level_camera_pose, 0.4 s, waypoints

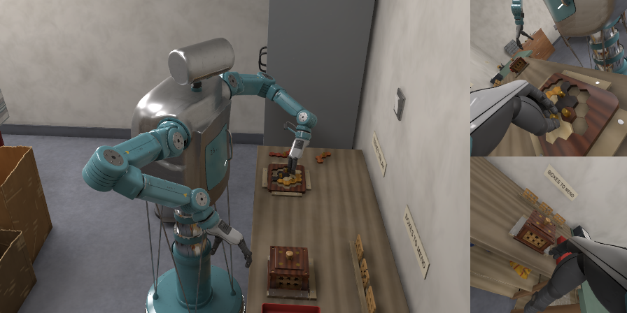R -12 1031 1074, 0 100 0, 93 0 -35, 96, tips 15 -12 123, 21 106 124, 4 106 125. L 245 1105 1663, -6 100 -3, 30 4 95, 8, tips 15 -33 124, 24 -55 125, 6 -56 125. Base. Camera 1136, 0 53 85, 100 0 0
R497758518500600500593500465096t500500500i500500500m500500500 L561776666494600497530504595008t500500500i500500500m500500500 B500500500

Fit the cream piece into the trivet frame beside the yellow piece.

L564772668495600498529504596018t500505500i500493500m501493500
